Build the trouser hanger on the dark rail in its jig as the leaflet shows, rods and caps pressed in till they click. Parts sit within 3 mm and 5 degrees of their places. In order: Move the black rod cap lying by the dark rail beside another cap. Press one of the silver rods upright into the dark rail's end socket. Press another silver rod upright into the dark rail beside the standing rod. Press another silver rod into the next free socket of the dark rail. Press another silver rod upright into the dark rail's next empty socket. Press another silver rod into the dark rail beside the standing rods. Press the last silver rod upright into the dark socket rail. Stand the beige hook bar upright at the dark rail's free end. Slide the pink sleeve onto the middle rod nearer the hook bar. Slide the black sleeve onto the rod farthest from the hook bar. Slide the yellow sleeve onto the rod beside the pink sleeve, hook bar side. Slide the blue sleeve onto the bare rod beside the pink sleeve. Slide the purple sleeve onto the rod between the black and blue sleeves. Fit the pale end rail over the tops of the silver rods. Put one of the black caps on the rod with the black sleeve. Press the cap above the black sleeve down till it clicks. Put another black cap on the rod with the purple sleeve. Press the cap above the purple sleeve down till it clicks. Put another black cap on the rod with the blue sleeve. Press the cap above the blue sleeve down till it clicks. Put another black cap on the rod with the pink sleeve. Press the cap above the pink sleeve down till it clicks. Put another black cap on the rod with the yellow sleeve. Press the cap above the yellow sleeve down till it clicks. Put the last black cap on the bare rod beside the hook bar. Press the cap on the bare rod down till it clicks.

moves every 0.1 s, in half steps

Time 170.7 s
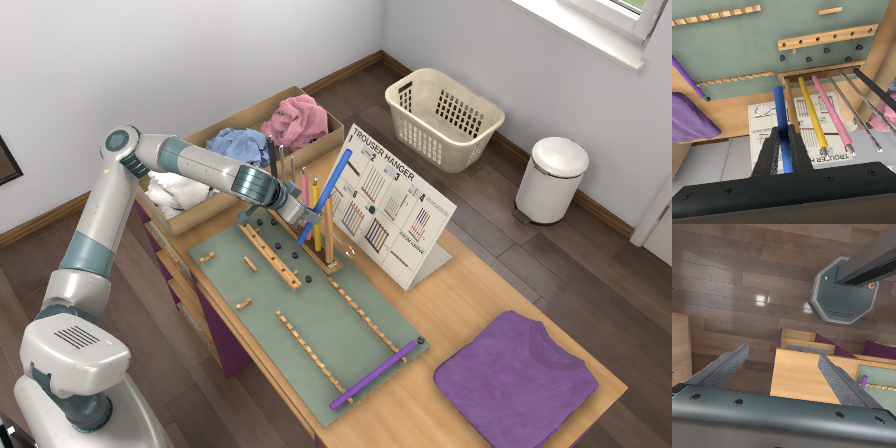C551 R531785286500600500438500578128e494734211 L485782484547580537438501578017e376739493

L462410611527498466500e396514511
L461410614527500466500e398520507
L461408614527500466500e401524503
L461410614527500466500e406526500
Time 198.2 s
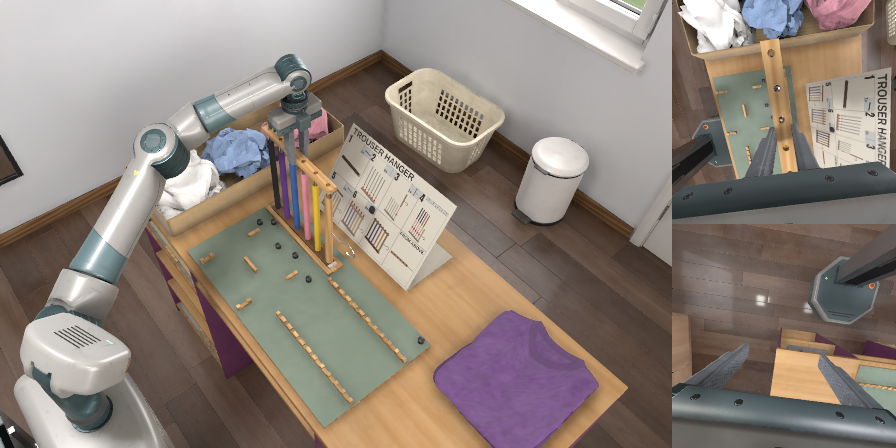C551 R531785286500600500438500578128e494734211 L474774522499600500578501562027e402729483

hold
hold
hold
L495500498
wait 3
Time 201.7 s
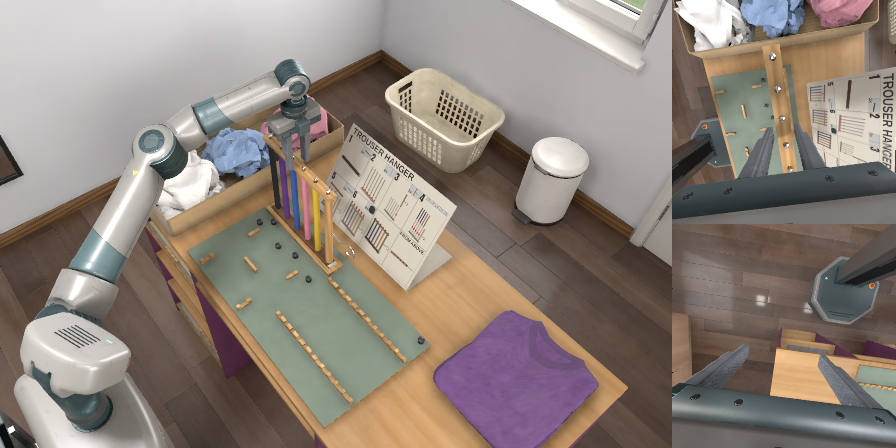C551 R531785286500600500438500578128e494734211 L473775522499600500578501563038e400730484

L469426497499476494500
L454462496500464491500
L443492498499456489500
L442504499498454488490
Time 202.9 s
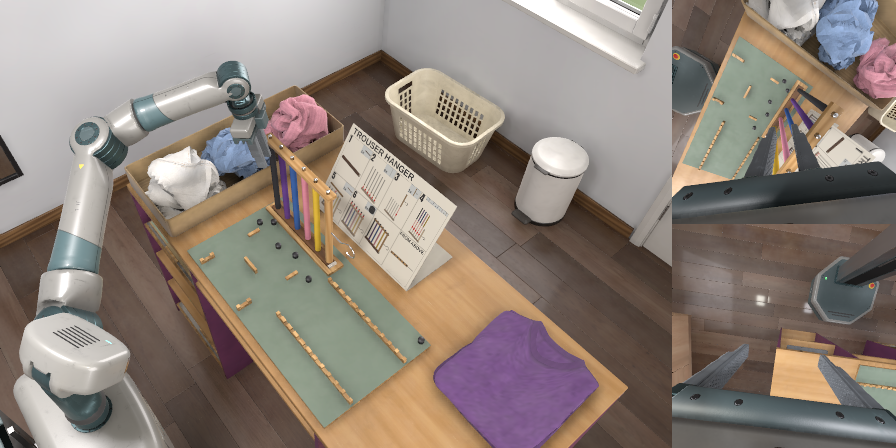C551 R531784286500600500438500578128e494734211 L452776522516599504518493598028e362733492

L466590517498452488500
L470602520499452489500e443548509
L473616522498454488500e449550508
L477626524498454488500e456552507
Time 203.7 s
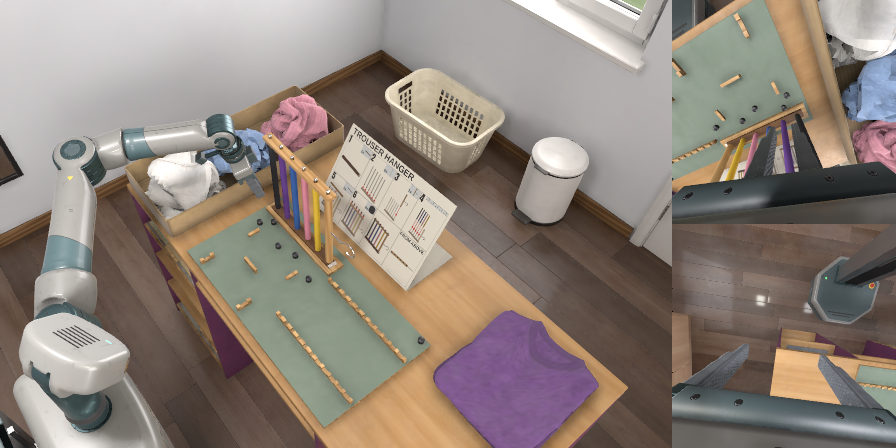C551 R531784286500600500438500578128e494734211 L443817531525596514461496592028e346751495

L485636527499460489500
L486634524499462489500
L488618519500470491500
L491598512501480493500
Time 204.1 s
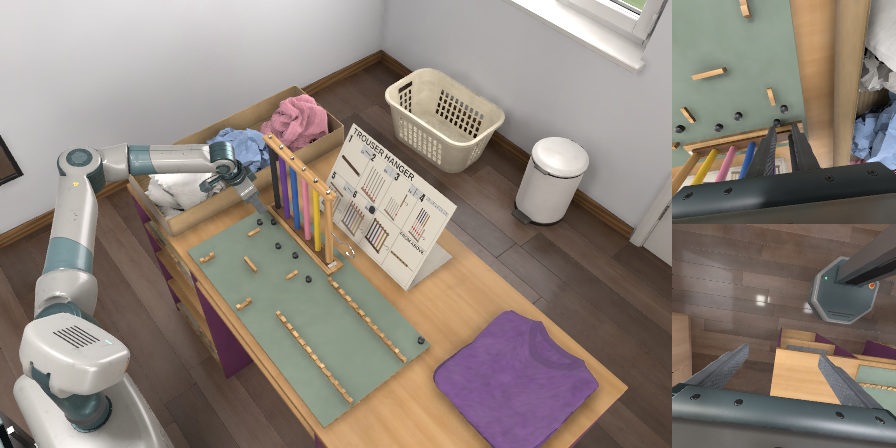C551 R531784286500600500438500578128e494734211 L441840535526595519442500581028e344759495

L494560506
L497528502502496499500
L498506501
hold
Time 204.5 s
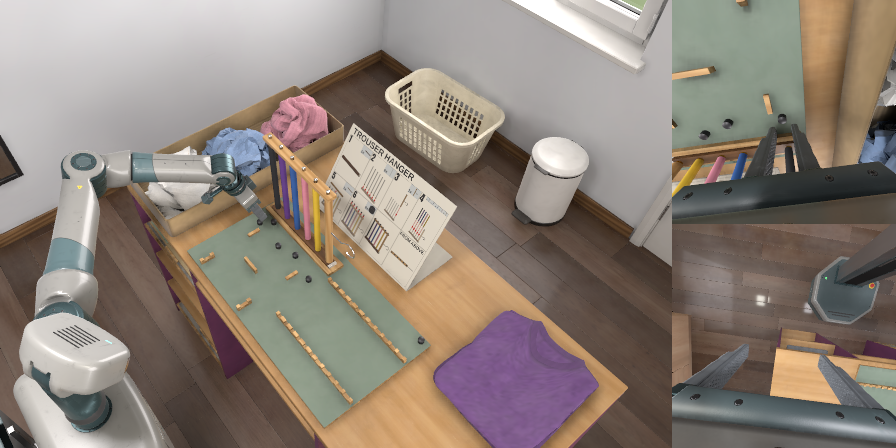C551 R531784286500600500438500578128e494734211 L441847537527594521438500578028e344762496

hold
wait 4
L501498497
hold
hold
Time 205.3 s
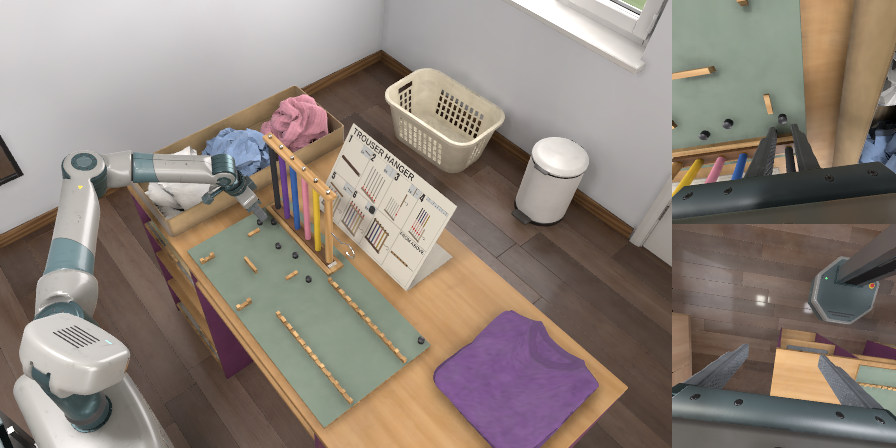C551 R531784286500600500438500578128e494734211 L441848536526594521438500578028e345763496

hold
L500512500
L500528500
L500538500e513510502
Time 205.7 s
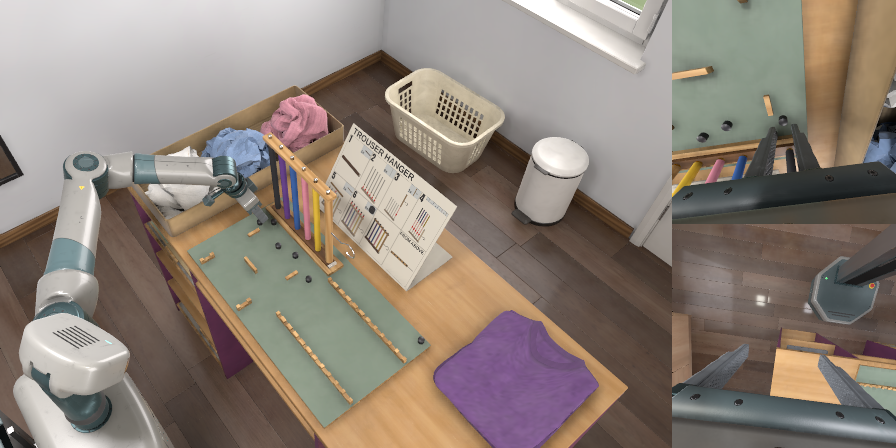C551 R531784286500600500438500578128e494734211 L441850536526594521438500578028e345763496

L499540498e513508502
L499526498
hold
hold
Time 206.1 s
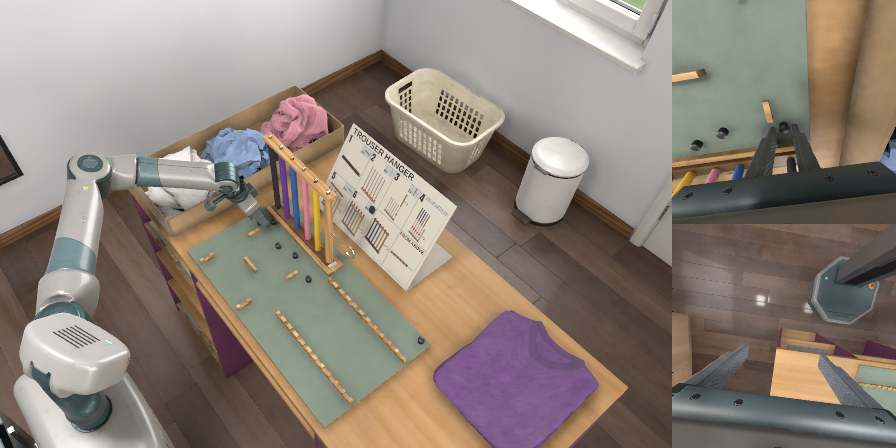C551 R531784286500600500438500578128e494734211 L441855536526594521438500578028e347764496

hold
L498498501499500498472
hold
hold
L499498498
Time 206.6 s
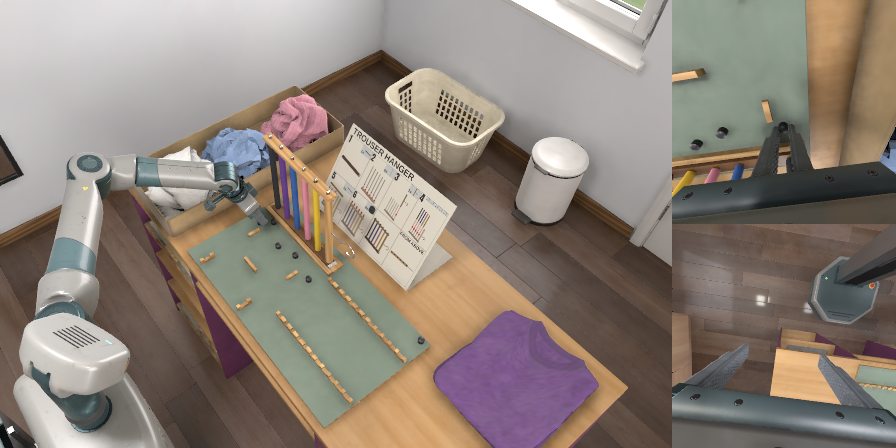C551 R531784286500600500438500578128e494734211 L441855537527594521438501578017e346764496

hold
hold
L499478498
L499454498
L500418500
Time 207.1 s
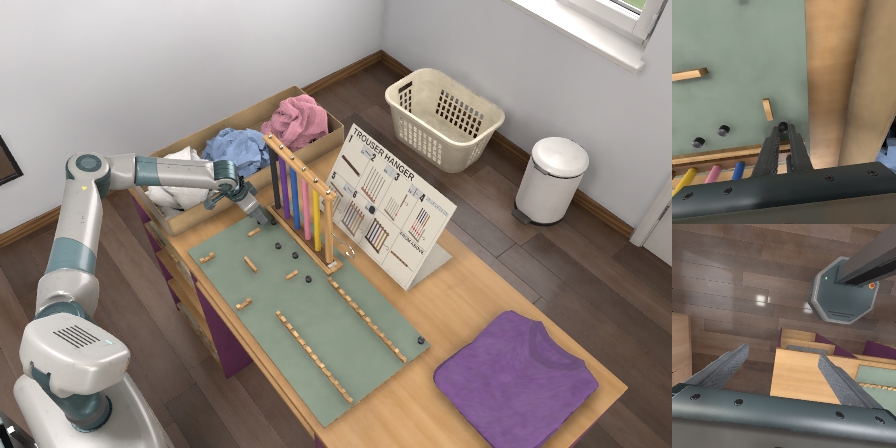C551 R531784286500600500438500578128e494734211 L441852536527594521438501578017e346764496

L500390500
L501370502e494456497
L501360502e498452497
L502358503e502446495
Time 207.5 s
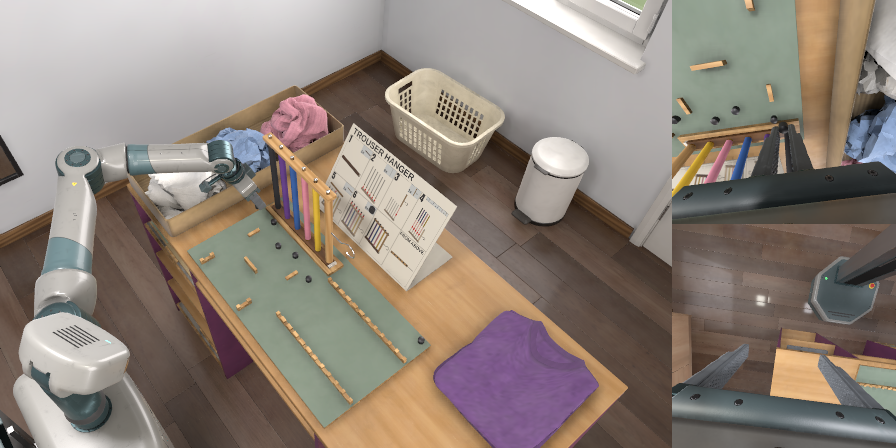C551 R531784286500600500438500578128e494734211 L442833537527594521438501578017e343757495

L502358503
L502358503
L502356503
L502356503
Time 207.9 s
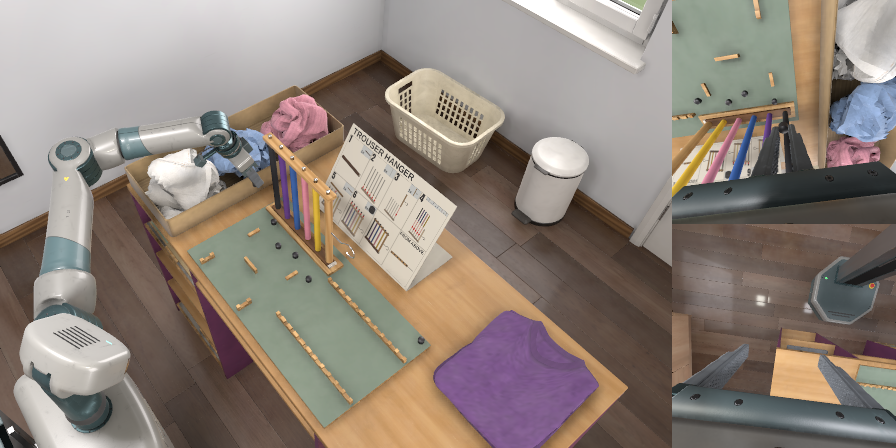C551 R531784286500600500438500578128e494734211 L442809538527594521438501578017e344749494

L502358503e527444494
L502358503
L503358505
L510360510
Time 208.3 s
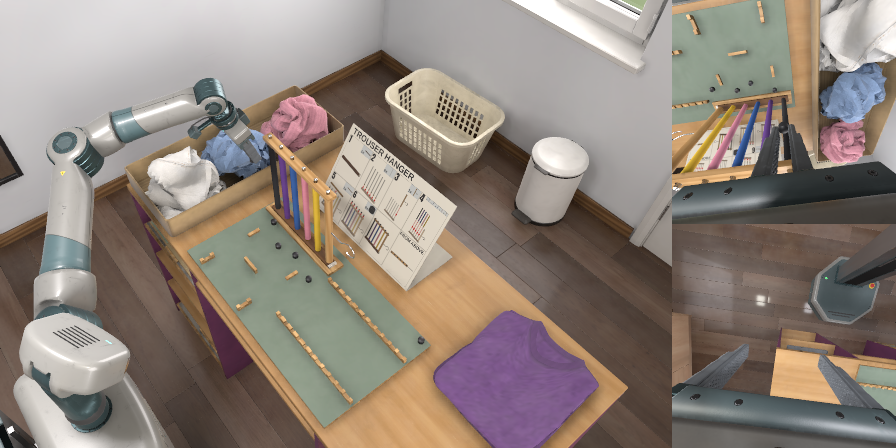C551 R531784286500600500438500578128e494734211 L443785539527594520438501578017e347740493

L523368519e565434489
L548400540
L567440554
L563492550
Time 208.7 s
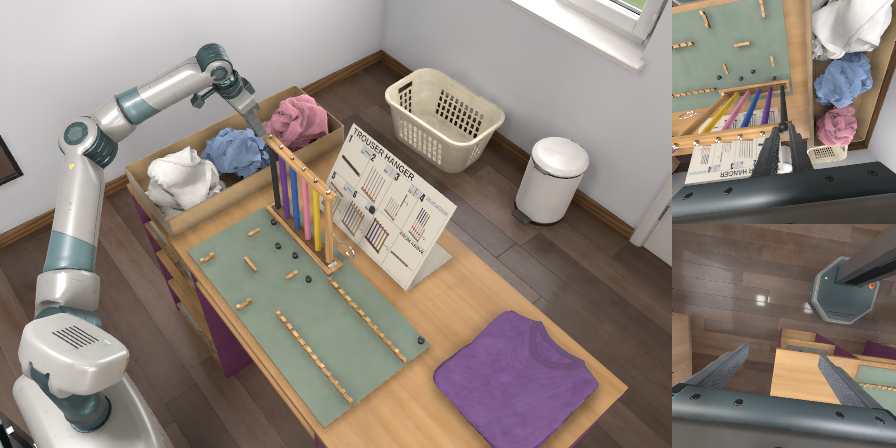C551 R531784286500600500438500578128e494734211 L449767544527594520438501579017e361731491

L545530534503498501500
L519536517
hold
hold
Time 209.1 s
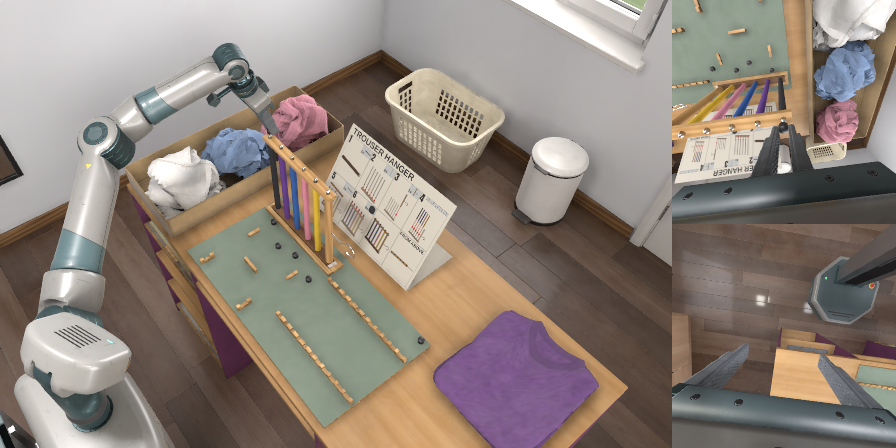C551 R531784286500600500437500578128e494734211 L455771548526594521437500578017e368732492

L497500499
hold
hold
hold
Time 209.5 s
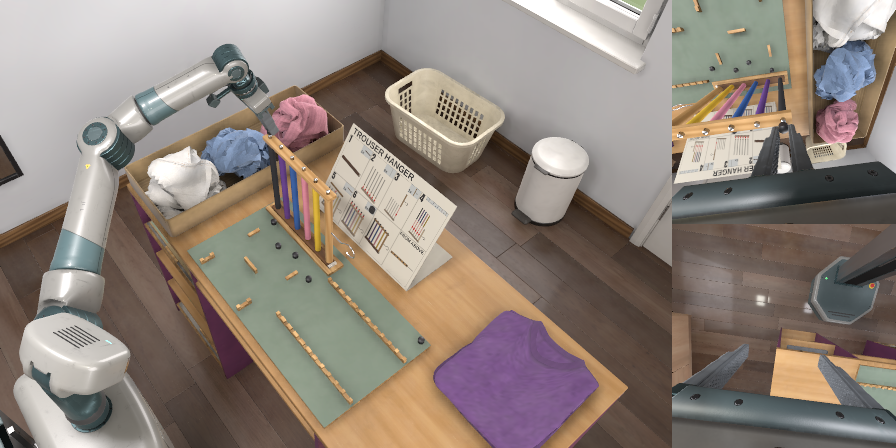C551 R531785286500600500438500578128e494734211 L455772549526594521438500578017e368732492

hold
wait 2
L496500498
L495502498
L495508498
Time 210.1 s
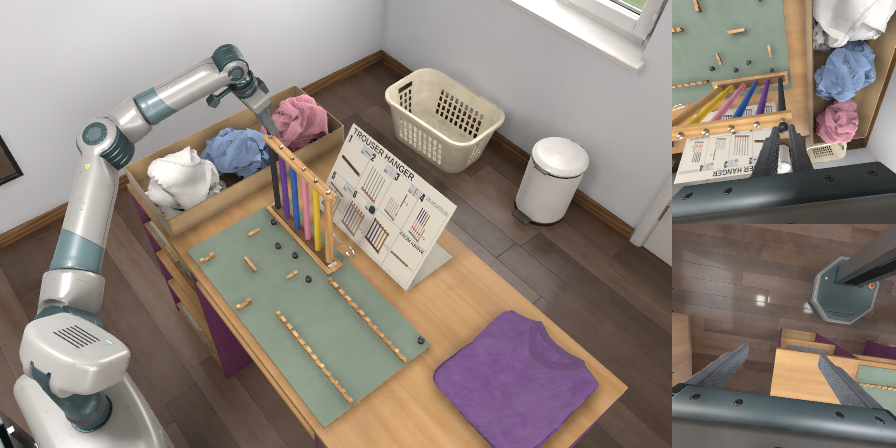C551 R531784286500600500438500578128e494734211 L455772548526594521437500578017e367733492

L496514498
L497518499
L499520498
L497524499
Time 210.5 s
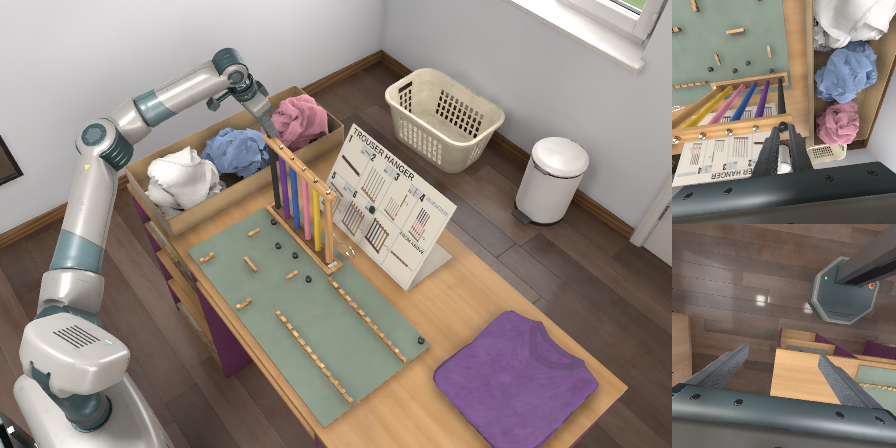C551 R531784286500600500438500578128e494734211 L455774548526594521437500578017e366734492

L499526498
L496528498
L497536499
L498538501
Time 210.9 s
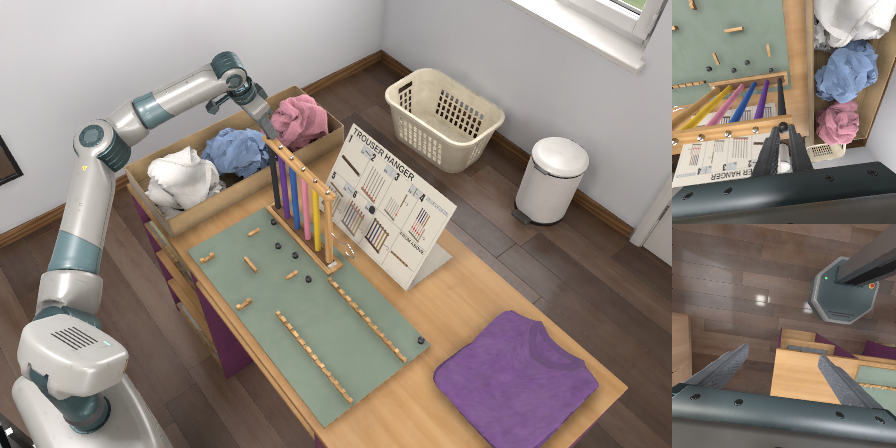C551 R530784285500600500437500578128e494734211 L455775548527594522437500578017e365735493

L499534503
L499518503
L498502501e510492497
L498492501
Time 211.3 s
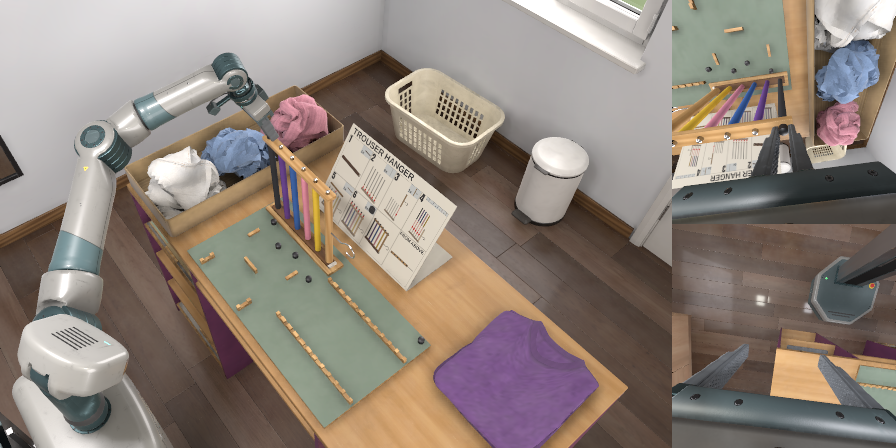C551 R531785285500600500438500578128e494734211 L455777548527594522438500578017e366735493

L497484499
L497482499
hold
hold
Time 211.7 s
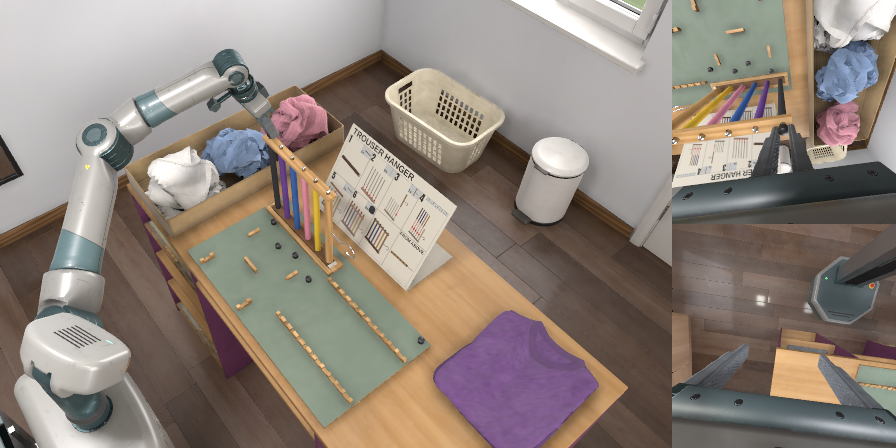C551 R531784286500600500438500578128e494734211 L455775549526594521438500578017e366734492

hold
hold
hold
hold
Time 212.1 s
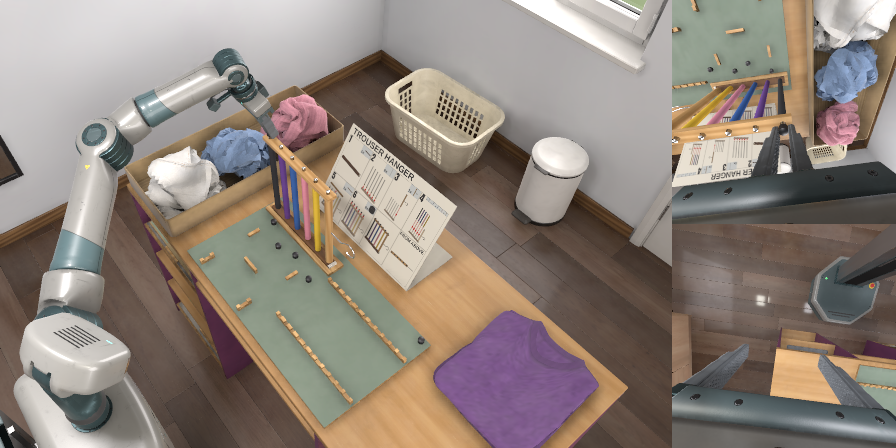C551 R531784286500600500438500578128e494734211 L455775549526594521437500578017e366734492

L496498498
hold
hold
hold
L497508499
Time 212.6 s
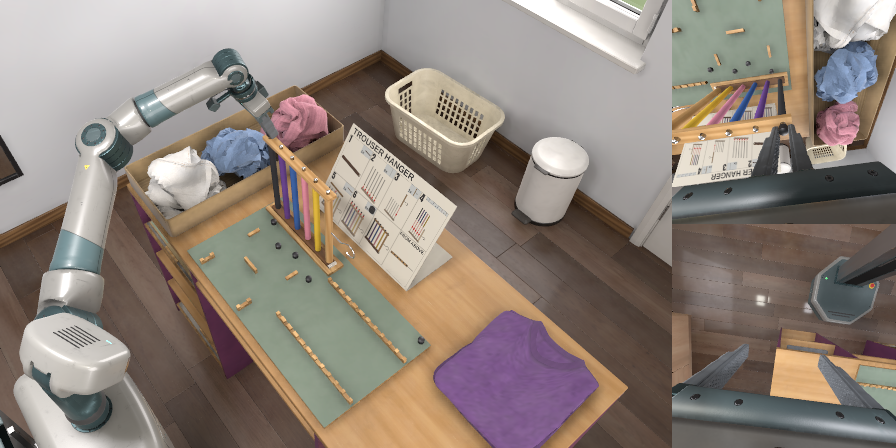C551 R531784286500600500438500578128e494734211 L455775548526594521437500578017e366734492

L497514499
L497514499
L497506499500500500510
L497502499500500500508
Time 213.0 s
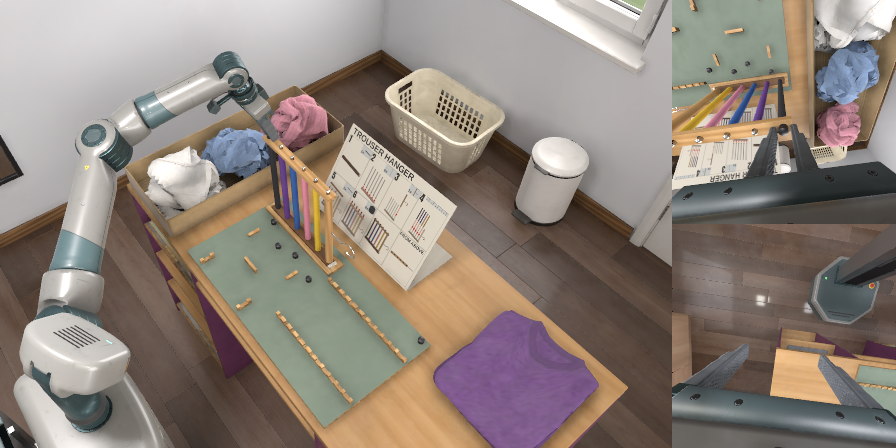C551 R531784286500600500438500578128e494734211 L455777549526594521437500578025e366735492

hold
hold
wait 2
L500494500498500504500
L500488500493500508500
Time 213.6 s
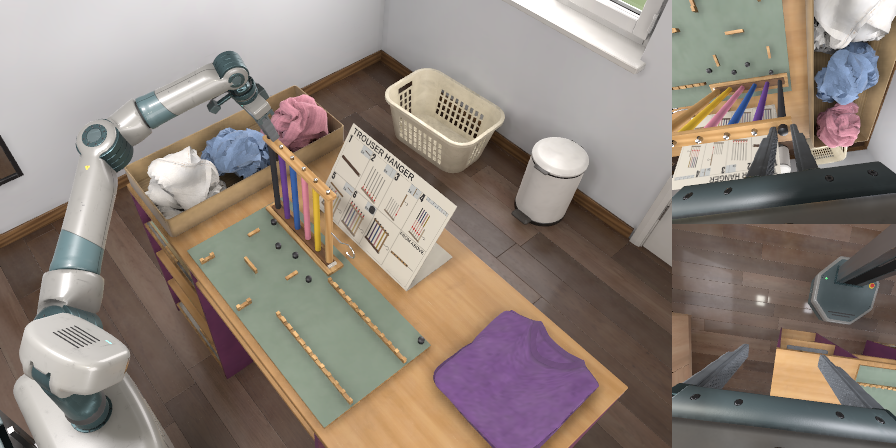C551 R531784286500600500438500578128e494734211 L455777549525595520437500578025e366735492

L503480501487500514500
L503476501485500518500
L503476501487500517500
L502480499490500515500
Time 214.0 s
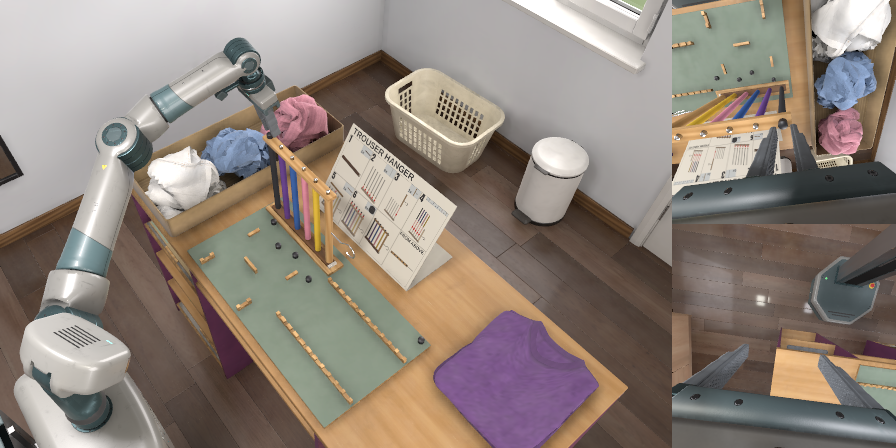C551 R531785286500600500438500578128e494734211 L456773549517598512438501578025e378731490

L497486499494500510500
L497492499
hold
hold
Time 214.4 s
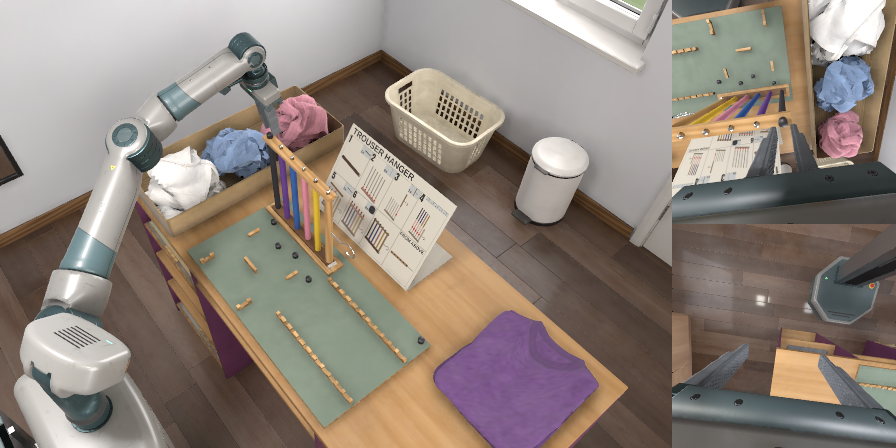C551 R531784286500600500438500578128e494734211 L456772549513599510438500578025e385730489

hold
L497500499500500500475
hold
hold
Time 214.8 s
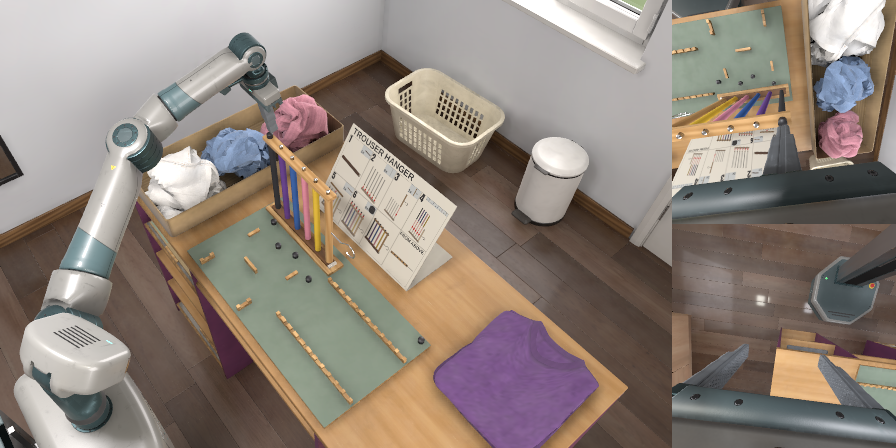C551 R531784286500600500438500578128e494734211 L456772549513599510438500578000e385730489

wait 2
L496504498
L496510498
L497522499
L497530499
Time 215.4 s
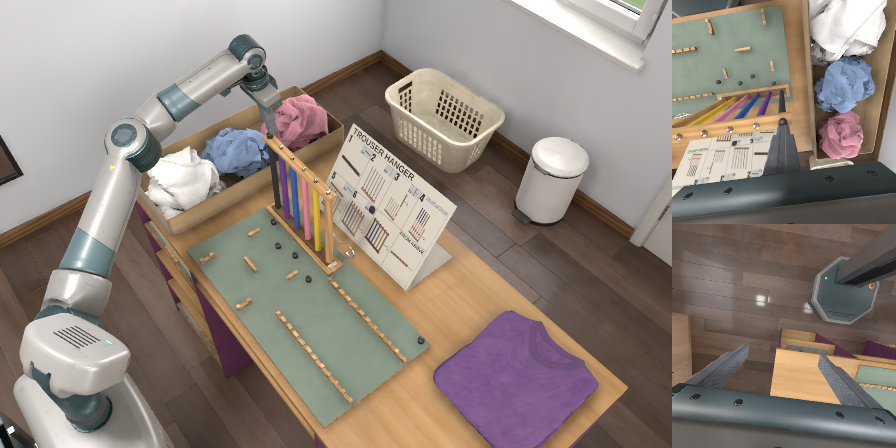C551 R531784285500600500438500578128e494734211 L455773549513599511438500578000e384731489

L497540499
L498550501
hold
hold
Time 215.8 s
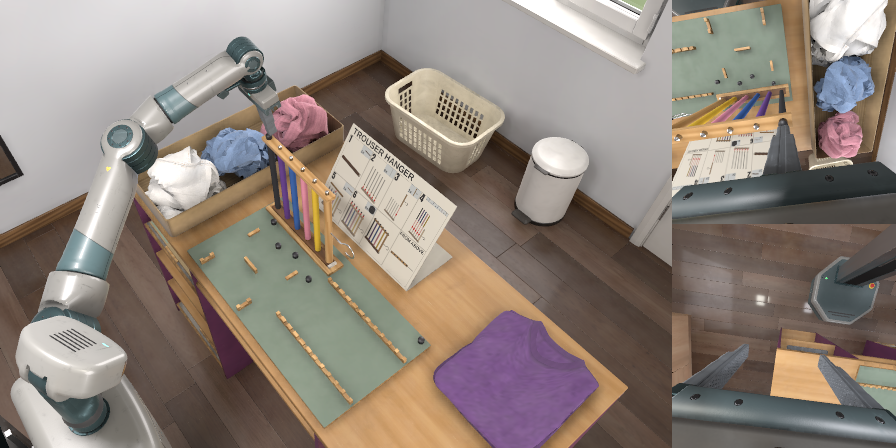C551 R530785285500600500437500578128e494734211 L455773548514598512438500578000e383732490

L503532505
L503518505e508500498
L503504505
L499494503
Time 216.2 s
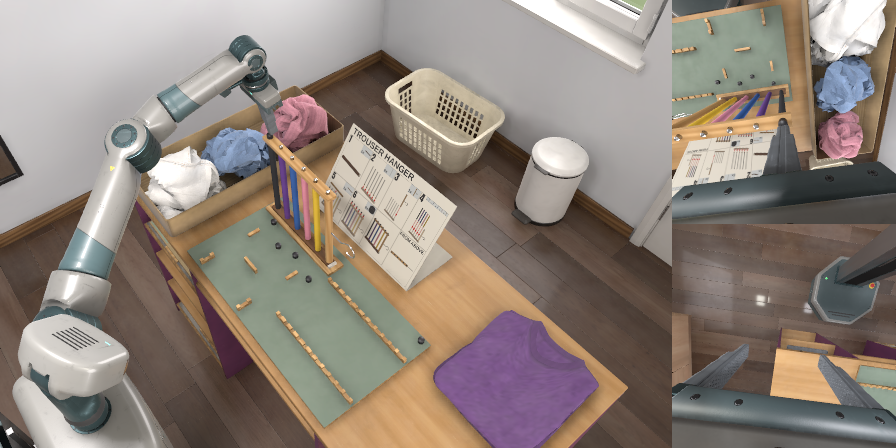C551 R531785285500600500438500578128e494734211 L456773549513599511438500578000e385731489

L497492499
L496492498499500498526
hold
hold
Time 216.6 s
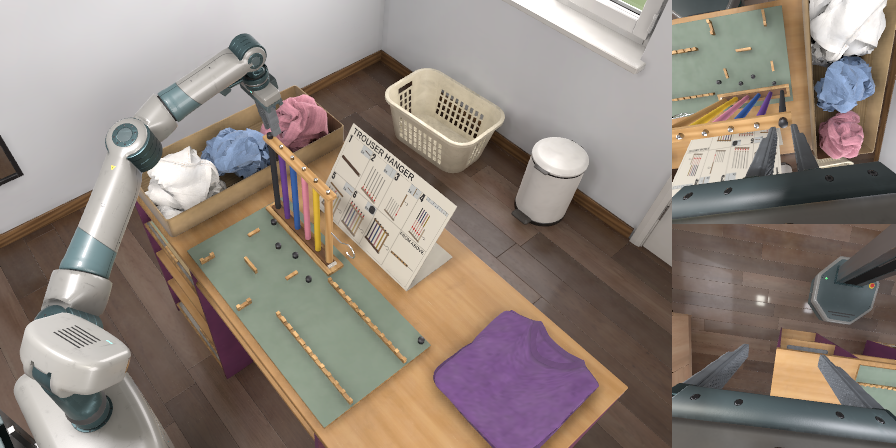C551 R531784286500600500438500578128e494734211 L456773549513599510438500578026e385730489

hold
L497500499
L495508498
L494516497
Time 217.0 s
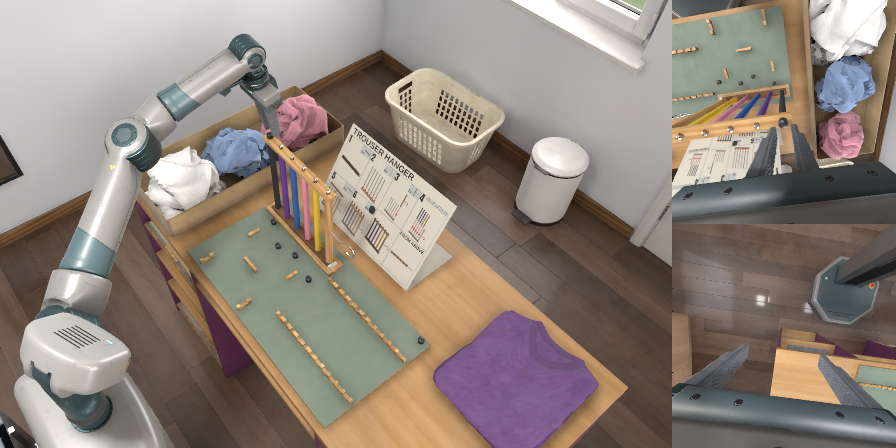C551 R531784286500600500438500578128e494734211 L455773549513599510438500578026e384730489

L493520495
L493518495
L495512496
L496506498
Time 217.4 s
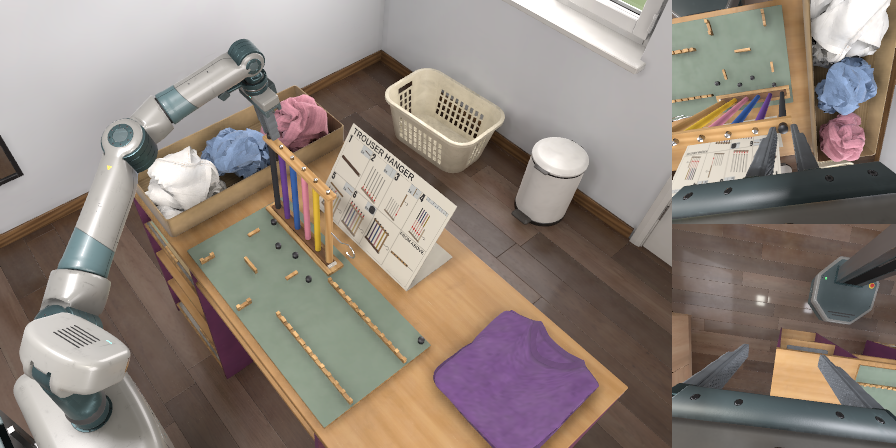C551 R531784286500600500438500578128e494734211 L455776549513599510438500578026e381732490

hold
hold
L497498499500500500474
hold
hold
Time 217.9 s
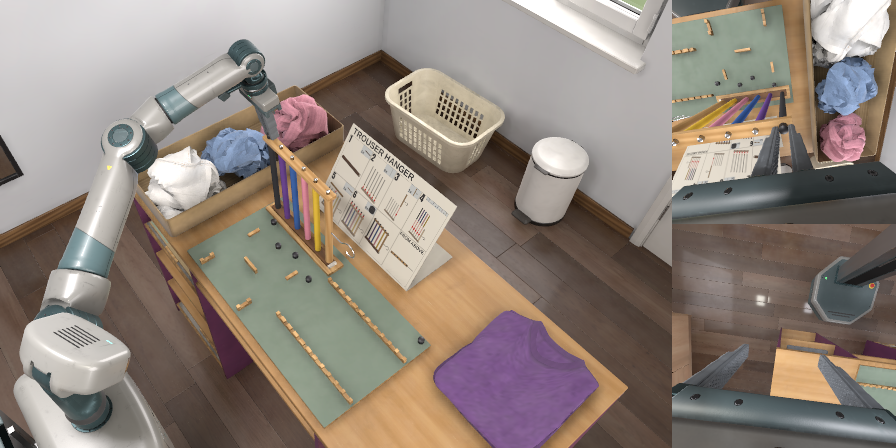C551 R531784286500600500438500578128e494734211 L455776548513599510438500578017e381732490

hold
hold
L496494498
L497492499
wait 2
L496492498
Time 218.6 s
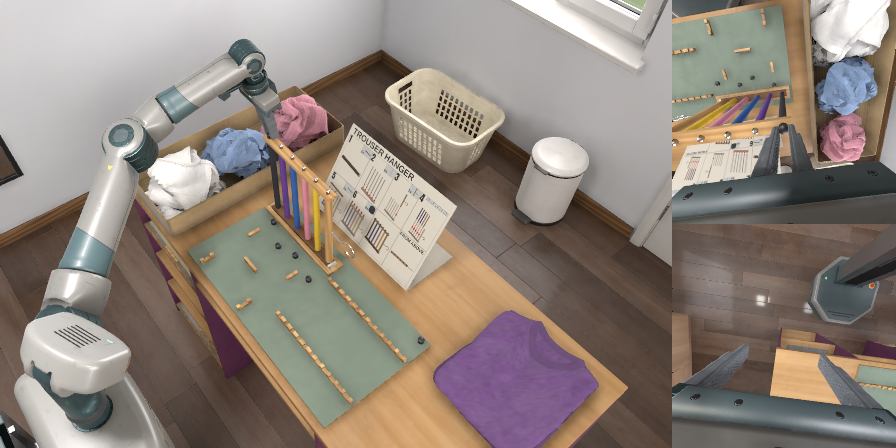C551 R531784286500600500438500578128e494734211 L455776549513599510438500578017e382732490

hold
L496492498
hold
L496496498
L496500498500500500511
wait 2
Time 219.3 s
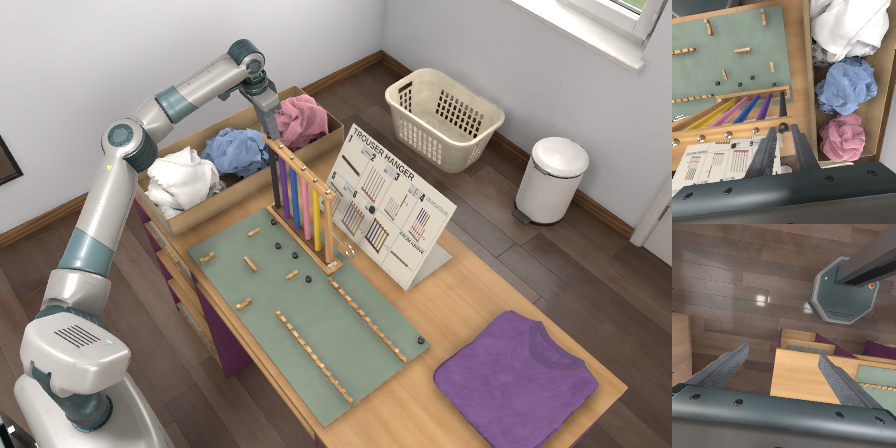C551 R531784286500600500438500578128e494734211 L455776549513599510438500578028e381732490

hold
hold
hold
hold
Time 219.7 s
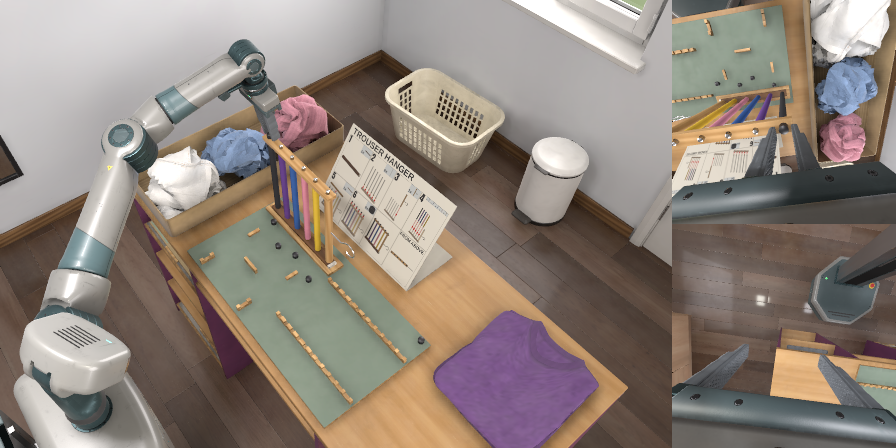C551 R531785286500600500438500578128e494734211 L455776548513599510438500578028e382732490

hold
L496478498
L492462493502500499500
L476466477504500495500
L457494460505500493500e401500512
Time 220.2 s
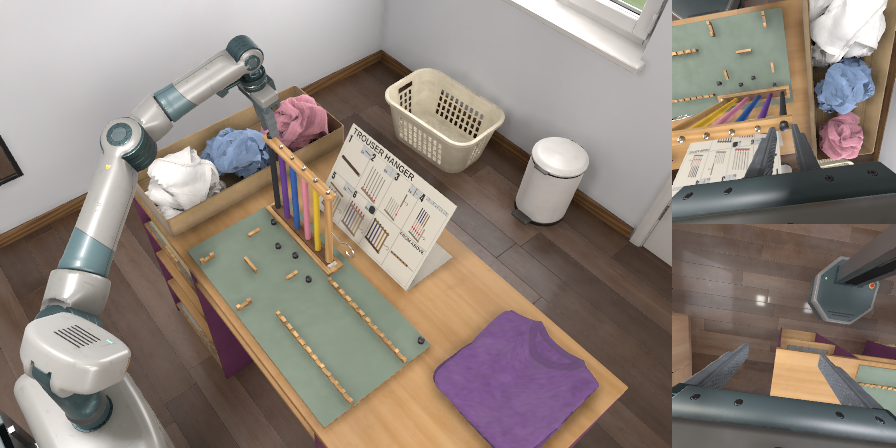C551 R531785286500600500438500578128e494734211 L454773548513599510438500578028e380730490

L443538447507500489500e365526521
L440576442509500488500e357544519
L446604441508500486500e361562514
L455620445508500486500
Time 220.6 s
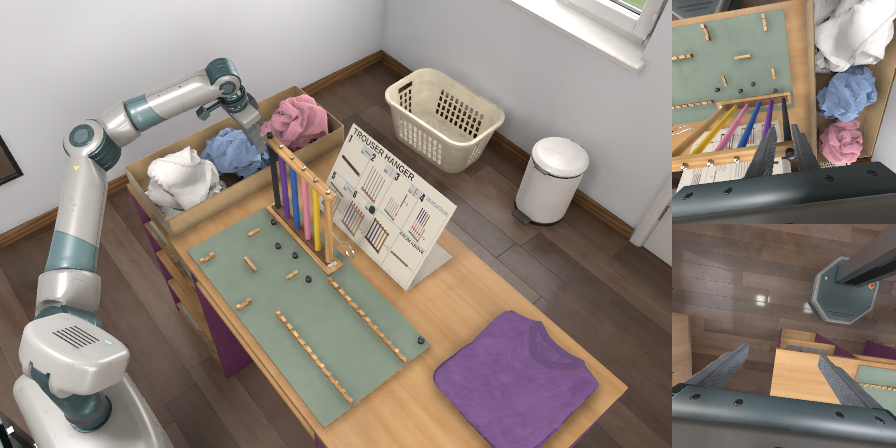C551 R530784286500600500438500578128e494734211 L445782539520597517437499578028e356736493

L467630454510500485500
L479636463510502485500
L492638474510502485500
L505640485510502485500e462556501
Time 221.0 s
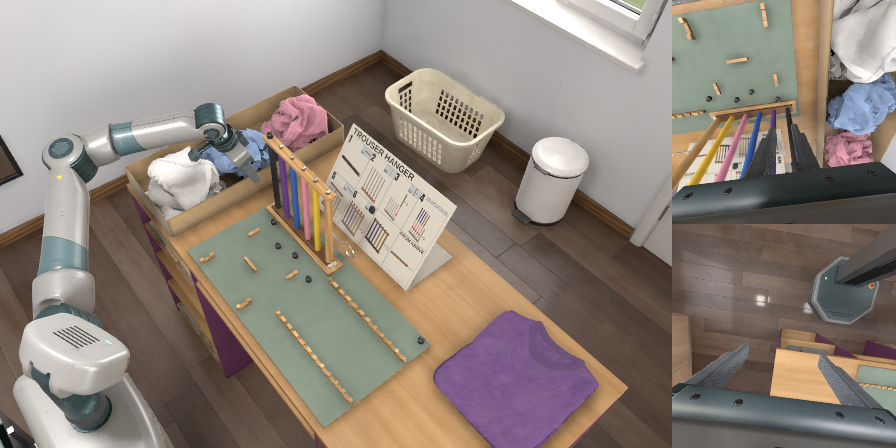C551 R531784286500600500438500578128e494734211 L441804533528593523438499578028e341749493

L519640496508500486500
L531638506508500486500
L537634513508500486500
L542632517509500488500
